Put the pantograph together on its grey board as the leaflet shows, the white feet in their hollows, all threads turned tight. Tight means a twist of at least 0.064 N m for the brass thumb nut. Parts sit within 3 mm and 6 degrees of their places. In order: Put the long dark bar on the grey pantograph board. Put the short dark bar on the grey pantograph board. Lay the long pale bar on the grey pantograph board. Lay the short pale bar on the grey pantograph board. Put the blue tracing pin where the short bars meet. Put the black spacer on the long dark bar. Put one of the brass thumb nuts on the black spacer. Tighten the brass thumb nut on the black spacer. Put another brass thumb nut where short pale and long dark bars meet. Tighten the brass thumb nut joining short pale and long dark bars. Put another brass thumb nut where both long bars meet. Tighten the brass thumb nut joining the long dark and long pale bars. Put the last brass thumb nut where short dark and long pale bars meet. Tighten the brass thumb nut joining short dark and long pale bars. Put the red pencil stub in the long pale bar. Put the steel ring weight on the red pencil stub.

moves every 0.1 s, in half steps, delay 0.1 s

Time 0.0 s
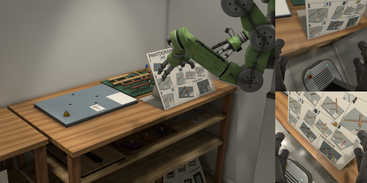C522 R603644739421561503505502600126t518426647i518574647m482574647r482426647e649624663 L543638659503573568591469529126t518574647i518426647m482426647r482574647e609626602

hold
R500494500 L500494500
R500480500e500482500 L500480500e500482500
R501464499e500464500 L501464499e500464500
R501454499e500456500 L501454499e500456500
R501454499e500458500 L501454499e499458501
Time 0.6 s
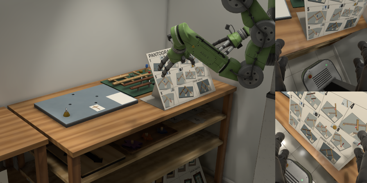C522 R603638739421561503505502600126t518426647i518574647m482574647r482426647e649620663 L543632659503573568591469529126t518574647i518426647m482426647r482574647e608622602

R500462500e500460500 L500462500e500460500
R500476500e500468497 L500476500e503468500
hold
hold
hold
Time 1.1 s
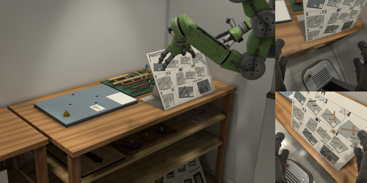C522 R603632739421561503505502600126t518426647i518574647m482574647r482426647e649611663 L543625659503573568591469529126t518574647i518426647m482426647r482574647e609613602

hold
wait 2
Re500510503 Le500498500
hold
R499498501
R490494504499502499500e504508504 Le500498500
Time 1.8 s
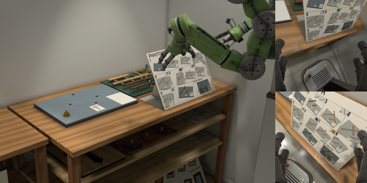C522 R603632739421561503505502600126t518426647i518574647m482574647r482426647e649613663 L543625659503573568591469529126t518574647i518426647m482426647r482574647e609613602

R476486509499508496500
R459476517499512493500
R443468527497518491500
R427462536497522491500
R414456540497526491500
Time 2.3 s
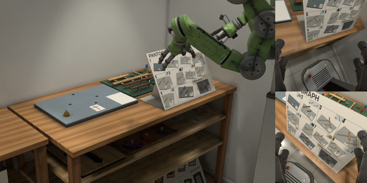C522 R594627743425565509514503599126t518426647i518574647m482574647r482426647e653614667 L543625659503573568591469529126t518574647i518426647m482426647r482574647e609613602

R410456542497528491500
R408460543499528493500
R404468544500526494500
R404476544502524496500
R401486544503522497500
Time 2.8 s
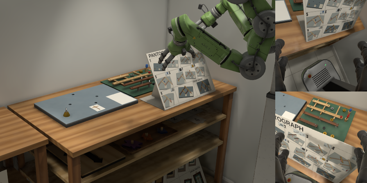C522 R570617756435572524538504592126t518426647i518574647m482574647r482426647e648613686 L543625659503573568591469529126t518574647i518426647m482426647r482574647e609613602

R401494544503518497500
R404502544501516499500
R405508546501516499500
R407510544501514499500
R410510542503514500500
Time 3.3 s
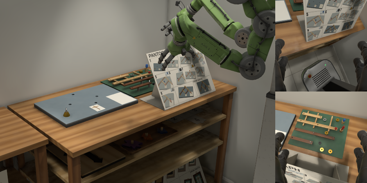C522 R543617769442574535553502585126t518426647i518574647m482574647r482426647e629608702 L543625659503573568591469529126t518574647i518426647m482426647r482574647e609613602

R420510538503512500500
R501498499500500500500
hold
hold
hold
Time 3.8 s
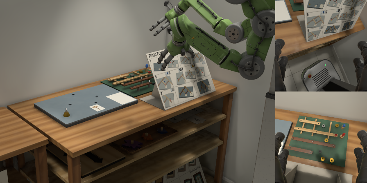C522 R532618774445574538558501582126t518426647i518574647m482574647r482426647e621605706 L542626659503573568591469529126t518574647i518426647m482426647r482574647e609613602

hold
L496500501
L490500504
L483502508
L469504513
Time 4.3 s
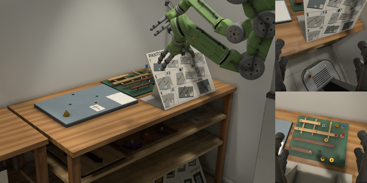C522 R533618774444574538558501582126t518426647i518574647m482574647r482426647e621605706 L542625659503573568590469529126t518574647i518426647m482426647r482574647e608613602

L450504520
L431508529
L418510536
L413510539
L414508537
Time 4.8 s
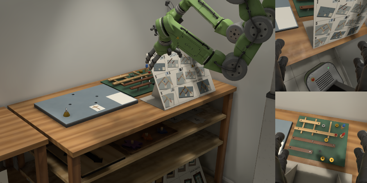C522 R533618774444574538558501582126t518426647i518574647m482574647r482426647e621605706 L526628666504573568590468528126t518574647i518426647m482426647r482574647e591615605

R503498497 L426506532
L439506525
Re499498501 L453504520e451504516
L463502516
L474502511
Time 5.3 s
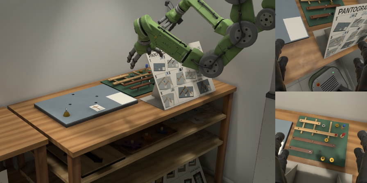C522 R533618774445574538558501582126t518426647i518574647m482574647r482426647e622605706 L507630675504573568591468528126t518574647i518426647m482426647r482574647e572615611

L486500505
L496500501
hold
hold
hold
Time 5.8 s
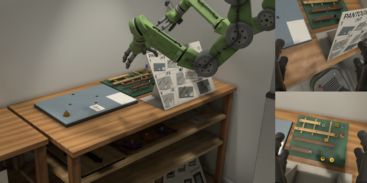C522 R533618774445574538558501582126t518426647i518574647m482574647r482426647e622605706 L503630677504573568591469529126t518574647i518426647m482426647r482574647e568615612

hold
R503498500
R504498499 L504498499
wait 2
L501498499
R501498499
B501501503
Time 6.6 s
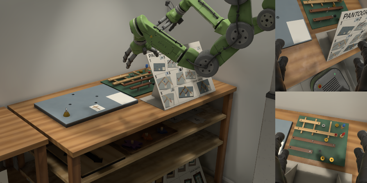C522 R533618774444574538558501582126t518426647i518574647m482574647r482426647e622605706 L503630677503573568591469529126t518574647i518426647m482426647r482574647e569615612

B505505513
B510510527
B515516540
B520521552
B523524561
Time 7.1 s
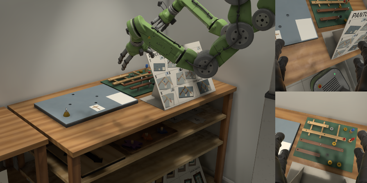C522 R518618766441574534551501586126t518426647i518574647m482574647r482426647e611605704 L496630667498573568588469536126t518574647i518426647m482426647r482574647e564615607

B525527568
B526529571
B527529573
B526528571
B524526567
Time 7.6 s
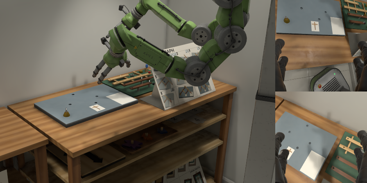C522 R467618727435574518528501596126t518426647i518574647m482574647r482426647e573605691 L470630626481573566576469557126t518574647i518426647m482426647r482574647e554615586

B521523559
B518519549
B514514537
B508509523
hold
